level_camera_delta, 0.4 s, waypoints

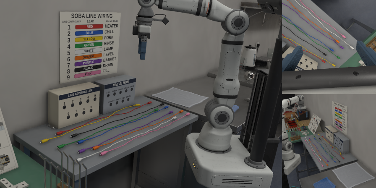R 24 245 1276, 0 100 0, 7 0 -100, 110. Base. Camera 681, 3 32 95, 100 -9 0

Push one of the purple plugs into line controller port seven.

R501500500500500500500 B520503465
